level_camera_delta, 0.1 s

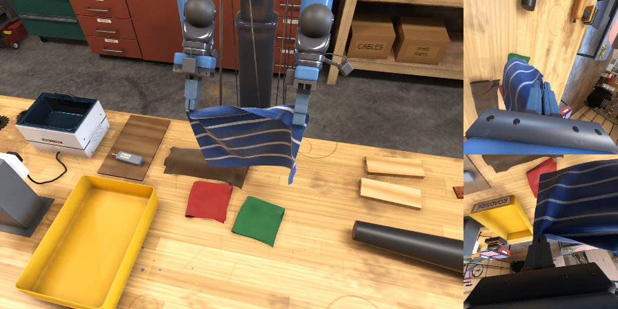R -128 576 628, -16 79 -59, 97 0 -26, 2. L 138 574 561, -15 79 -59, -19 -61 -77, 7. Camera 1799, -3 78 62, 100 4 0

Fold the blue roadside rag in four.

R500500500500500500498 L500500500500500500499
